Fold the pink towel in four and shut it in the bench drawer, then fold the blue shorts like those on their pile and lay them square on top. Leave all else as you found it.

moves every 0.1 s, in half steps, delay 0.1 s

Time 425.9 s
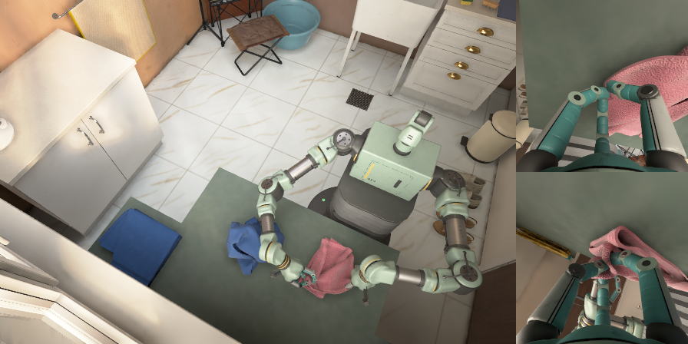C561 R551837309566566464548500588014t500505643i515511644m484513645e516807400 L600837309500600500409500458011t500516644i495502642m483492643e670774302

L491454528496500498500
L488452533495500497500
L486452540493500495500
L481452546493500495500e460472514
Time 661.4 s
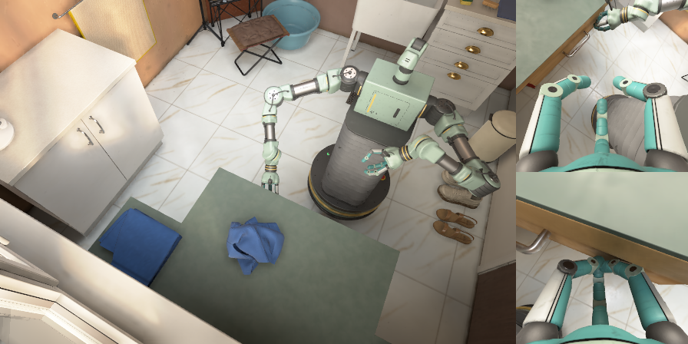C561 R515873416494563423417539539000t500495644i497505641m491498646e521799521 L619798421431572507453448571040t500528647i524486647m476486647e720779391

R513484541511500501500t500503498i502494499m511499494e492468525 L509492492506482495500t500503500i503498500m498498500
R526480554513498500500t500493502i514501506m498506501e491462530 L512490496506478495500i502499500
R528474560513498500500t500491502i514505506m496507501 L513488494506476495500t500503500i503498500m497498500
R530474558514498499500i512503505m496506501 L514488491508474494500i502499500
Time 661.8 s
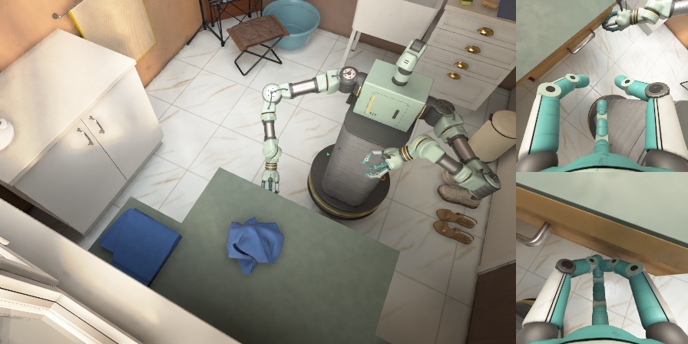C561 R516871422494568427416537541001t500491645i503505643m489500646e520794527 L620797419433574502444447563046t500531647i527485647m474485647e720776391

R529472554516498497500t500495501i508503502m497506501 L513488487509474492500t500503500i503498500m497498500
R528468547517500496500t500496500i506501500m497505500 L513490484509472492500
R527462540518506493500i504501500 L513488484511472491500t500504500i503498500m497499500
R526454535518514490500t500496500i504502500m496503500 L513488484511470491500
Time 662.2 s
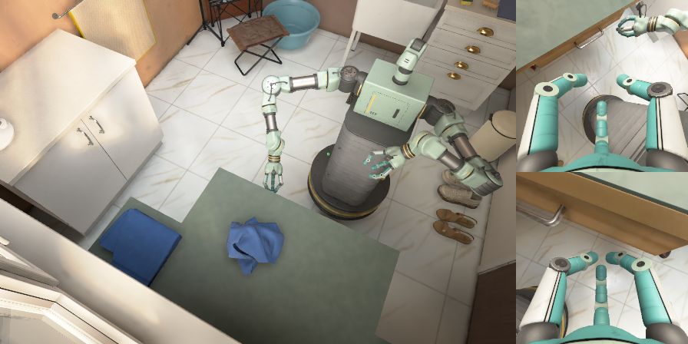C561 R521867430496574433417534543017t500483647i514508646m486508647e519787532 L622796417436577496433447552052t500534647i530483647m471483647e720772391

R528448531519522485500t500496500i504502500 L513488484511470491500t500503500i503498500m497499500
R533438527519526482500t500494500i505503500m495503500 L513488484511468491500t500503500m497498500
R536430525519528482500t500496500m497502500e499456498 L515486483511466491500t500503500i503498500m497498500e492486499
R539420520520530481500t500493500i506503500m494504500 L515486483511466491500t500503500i503498500m497498500e487476503
